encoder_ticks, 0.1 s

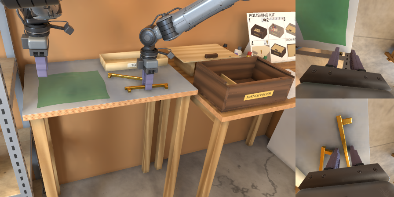R joints -35 22 -30 100 1 -60 -36, 118 -182 874, 0 0 -100, -95 33 0, 34. L joints -47 9 -16 126 23 -70 64, 169 207 1005, 12 0 -99, -93 36 -11, 35. Torso joints 727. Base. Camera -614 392 1354, 67 -54 -51, -59 -80 6
1654,2299,1709,3188,2064,1364,1641,34,1510,2154,1863,3478,2310,1253,2778,35,727,0,0,2048

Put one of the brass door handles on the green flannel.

1655,2299,1709,3188,2064,1364,1641,0,1510,2154,1863,3478,2310,1253,2778,35,727,0,0,2048
